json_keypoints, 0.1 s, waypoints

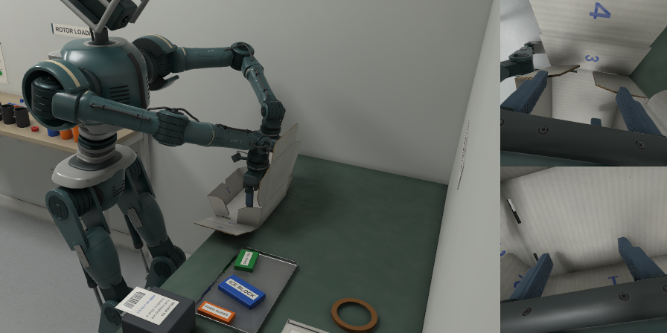R 473 131 838, -1 1 -100, 0 100 1, 88. L 440 285 889, -7 1 -100, 99 -11 -8, 92. Base. Camera 984 -1062 1592, -37 82 -44, 91 42 3
{"right": {"points": [474.5, 130.2, 958.2, 473.5, 77.3, 837.7, 473.0, 185.6, 838.8]}, "left": {"points": [448.7, 284.1, 1008.8, 495.4, 278.8, 884.9, 384.0, 291.6, 893.4]}, "base": [0.0, 0.0, 0.000]}

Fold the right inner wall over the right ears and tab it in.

{"right": {"points": [473.1, 125.1, 1012.2, 471.1, 91.6, 892.1, 471.0, 159.9, 892.4]}, "left": {"points": [453.4, 281.4, 1000.7, 492.4, 277.9, 876.8, 393.8, 287.5, 885.4]}, "base": [0.0, -0.2, 0.000]}
